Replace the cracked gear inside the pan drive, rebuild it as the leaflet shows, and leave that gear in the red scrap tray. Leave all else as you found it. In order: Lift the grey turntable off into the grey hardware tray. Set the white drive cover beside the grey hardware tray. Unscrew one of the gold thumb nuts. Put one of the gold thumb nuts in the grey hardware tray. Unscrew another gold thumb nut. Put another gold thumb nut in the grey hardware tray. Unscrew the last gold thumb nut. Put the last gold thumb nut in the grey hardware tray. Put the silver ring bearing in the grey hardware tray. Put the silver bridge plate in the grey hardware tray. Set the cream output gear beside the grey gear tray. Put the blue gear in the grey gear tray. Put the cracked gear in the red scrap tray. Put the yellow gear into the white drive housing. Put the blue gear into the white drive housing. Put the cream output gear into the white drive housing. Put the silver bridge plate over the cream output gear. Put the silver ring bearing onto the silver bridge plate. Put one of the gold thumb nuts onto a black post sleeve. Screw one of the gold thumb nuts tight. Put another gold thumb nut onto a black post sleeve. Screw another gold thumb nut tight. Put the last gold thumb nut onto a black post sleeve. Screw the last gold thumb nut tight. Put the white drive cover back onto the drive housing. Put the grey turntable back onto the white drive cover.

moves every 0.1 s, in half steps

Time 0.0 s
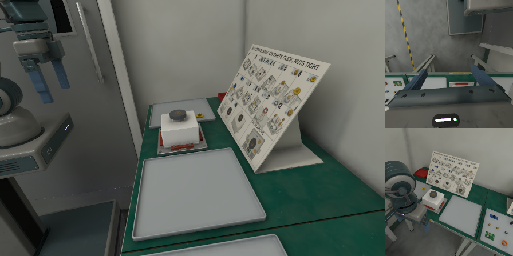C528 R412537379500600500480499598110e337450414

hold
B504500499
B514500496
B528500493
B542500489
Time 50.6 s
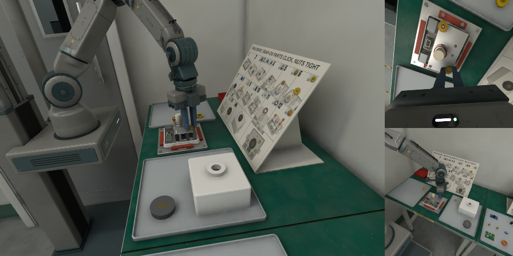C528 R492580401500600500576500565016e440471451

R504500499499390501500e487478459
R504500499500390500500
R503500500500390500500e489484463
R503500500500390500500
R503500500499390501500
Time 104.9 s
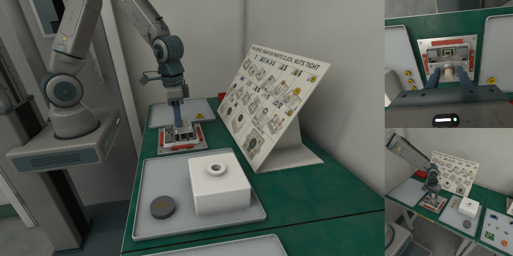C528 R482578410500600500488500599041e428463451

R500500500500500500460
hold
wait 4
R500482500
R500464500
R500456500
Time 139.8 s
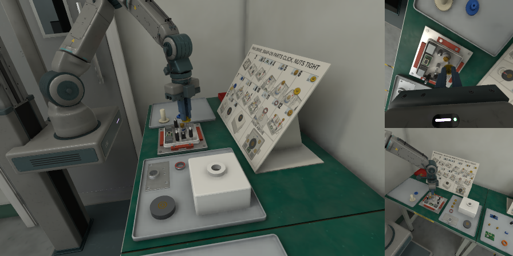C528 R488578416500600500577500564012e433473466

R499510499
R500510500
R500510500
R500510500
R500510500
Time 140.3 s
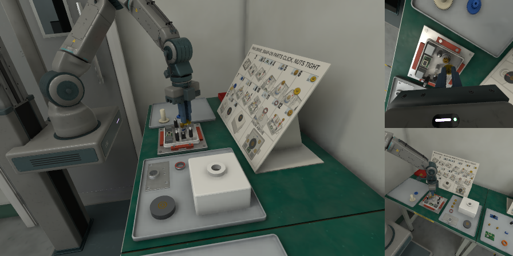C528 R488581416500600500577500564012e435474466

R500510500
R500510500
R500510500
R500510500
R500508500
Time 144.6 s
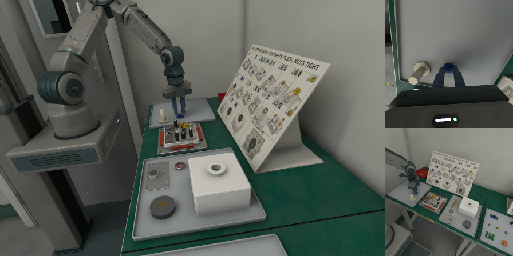C528 R479590454500600500590500543022e417480488

R499508501
R500506500
hold
hold
R500500500500500500478
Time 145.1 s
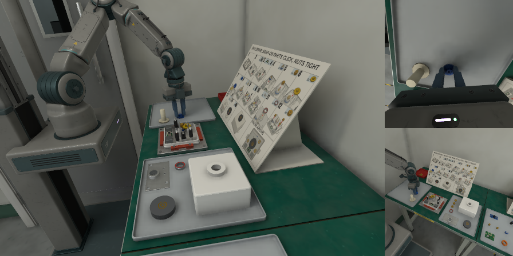C528 R479592454500600500590500543022e418481489

hold
hold
hold
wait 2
R499490499
R500478497
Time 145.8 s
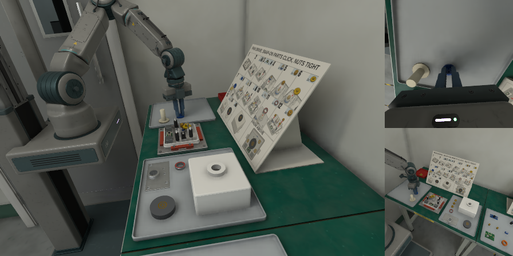C528 R479591454500600500590500543012e418480489

R503456492
R504438482
R510432459
R514438438e504478470
R518452422e523484469
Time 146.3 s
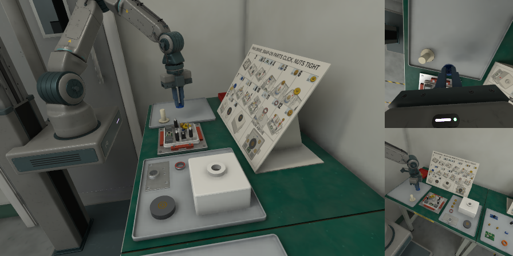C528 R481576446500600500590500543012e415473482

R520466412
R522478407
R521488405
R521498408e555506462
R520506412
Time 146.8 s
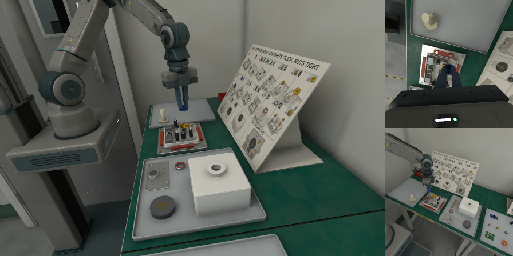C528 R487571421500600501590500543012e427472471

R517514432
R510522456
R504524479
R501522493
R500516500
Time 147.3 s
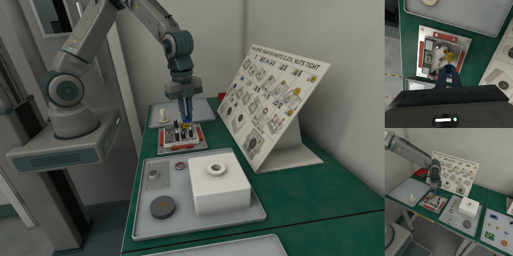C528 R490576411500600501590500543012e436474465

R500510500
R500504500
hold
hold
R500502500
R500504500
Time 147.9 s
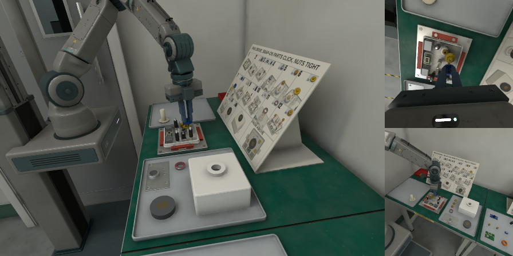C528 R490578411500600500590500543012e437475465

R500506500
R500508500
R500512500
R500512500
R500510500
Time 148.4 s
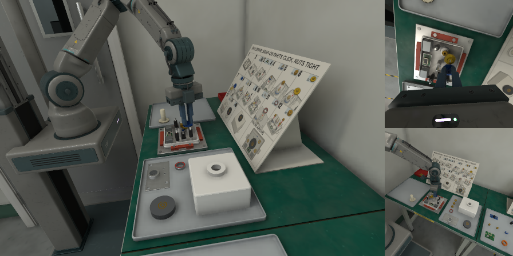C528 R490580411500600500590500543012e438476465

R500510500
R500512500
R500512500
R500510500
R500508500
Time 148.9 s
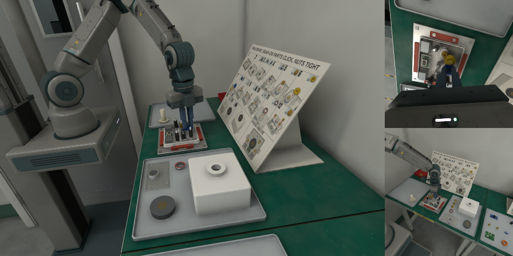C528 R490583411500600500590500543012e440477465

hold
hold
hold
R500500500499500501510
hold
hold
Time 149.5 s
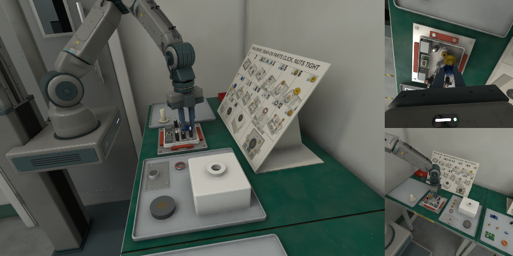C528 R490584411499600500590501543022e440477465

hold
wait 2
R499468499e484490504
R497440503501498499511e467476504
R487446516500484500500
R473466530499468501500
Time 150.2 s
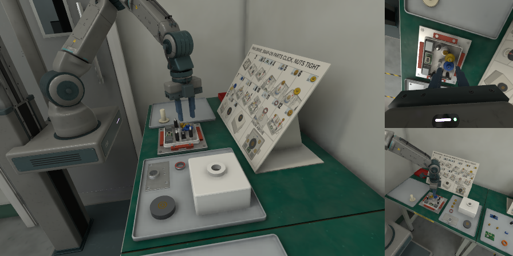C528 R489575412500600500588500547033e434473466

R459482555500454500500
R444490576500444500500
R437496586500438500500e405456499
R437502586500438500500e411464493
R439508584500438503500
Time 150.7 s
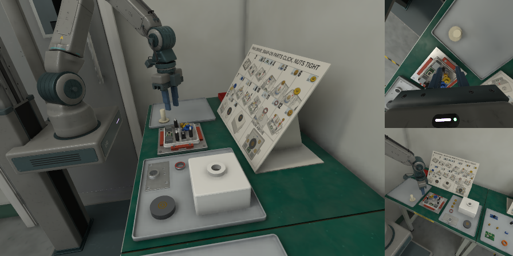C528 R474572432501600500553500585033e411462466

R441512579500438503500
R455514562500438500500
R469514542500440500500
R483514525501448501500
R492512514501460501500
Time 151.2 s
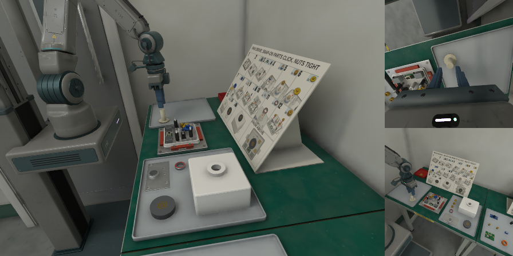C528 R463576446500600500499500600033e401456459

R497508506500476500500
R497506503500488500500
Re501502507
hold
hold
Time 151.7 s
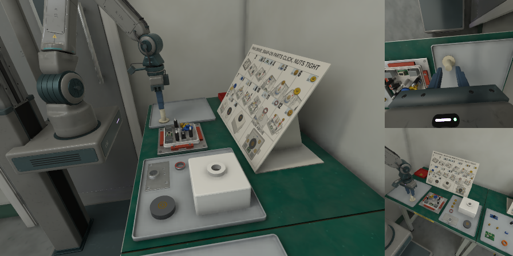C528 R463577447500600500487500599033e402456458

hold
R500520497
R499540499
R500540500
R500526500
